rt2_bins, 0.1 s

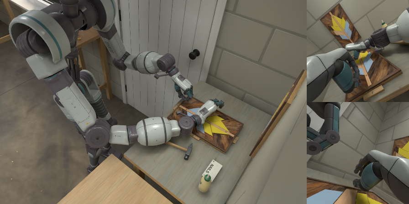R 767 204 936, 38 75 -55, 38 41 83, 20, tips 22 38 153, 34 78 155, 9 78 154. L 588 185 937, 30 -6 -95, -92 25 -30, 0, tips 24 -50 133, 28 -64 135, 9 -55 81. Base. Camera 787 -750 1897, -27 63 -73, 90 43 3

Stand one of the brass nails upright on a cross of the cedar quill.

0 128 128 128 128 128 128 213 128 128 128 128 128 128 128 128 128 128 128 130 133 118 120 255 128 128 128 128 128 128 128 128 128 128 128 128
